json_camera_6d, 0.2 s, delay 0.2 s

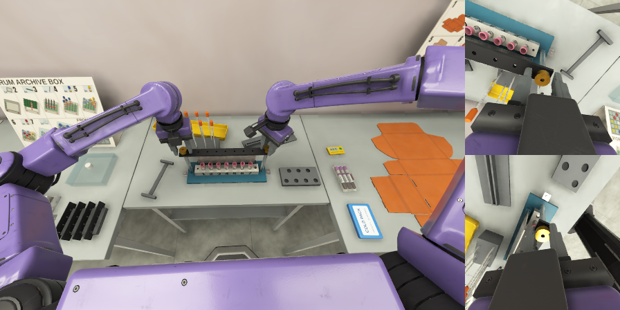R 123 -24 589, 0 56 83, 63 65 -43, 25. L -171 -19 584, 0 56 83, -98 16 -11, 37. Base. Head -3 56. Camera 649, 0 -56 -83
{"right": {"position": [0.123, -0.024, 0.589], "rotation": [0.778, -0.523, 0.349, 0.628, 0.647, -0.433], "gripper": 0.025}, "left": {"position": [-0.171, -0.019, 0.584], "rotation": [0.194, 0.813, -0.549, -0.981, 0.161, -0.109], "gripper": 0.037}, "base": [0.000, 0.000, 0.000], "head": [-0.048, 0.979]}

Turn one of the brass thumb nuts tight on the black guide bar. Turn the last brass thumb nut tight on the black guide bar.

{"right": {"position": [0.123, -0.023, 0.589], "rotation": [0.775, -0.525, 0.351, 0.632, 0.645, -0.430], "gripper": 0.016}, "left": {"position": [-0.171, -0.019, 0.584], "rotation": [-0.137, 0.821, -0.555, -0.991, -0.115, 0.076], "gripper": 0.000}, "base": [0.000, 0.000, 0.000], "head": [-0.047, 0.978]}
